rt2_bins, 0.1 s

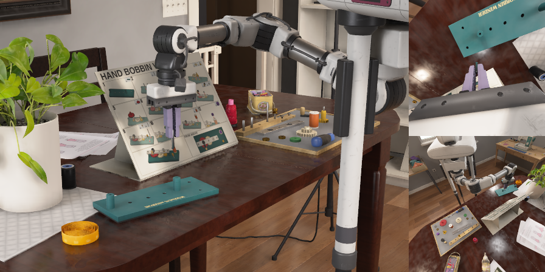R 370 495 142, 0 0 -100, -15 99 0, 7. Base. Camera -1139 999 583, 90 -35 -27, -37 -93 -1

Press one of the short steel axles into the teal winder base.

0 117 142 124 127 128 129 254 128 128 128
